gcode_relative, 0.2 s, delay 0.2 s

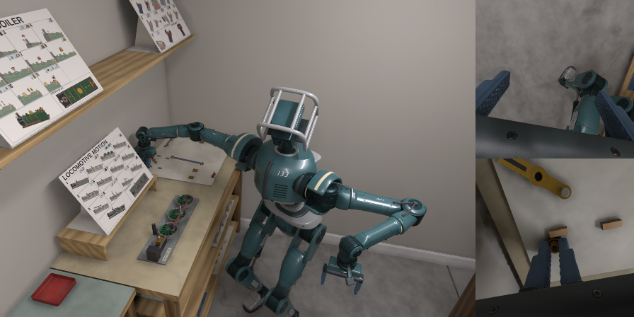R 265 -773 27, 0 0 -100, -53 85 0, 12. L 189 420 33, 0 0 -100, 42 -91 0, 110. Base. Camera 1050 703 1107, -61 -59 -54, -71 71 2

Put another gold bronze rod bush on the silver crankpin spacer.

T1 G91 G1 X1.1 Y1.6 Z22.7 A0.0 B0.0 C0.0 S0.0
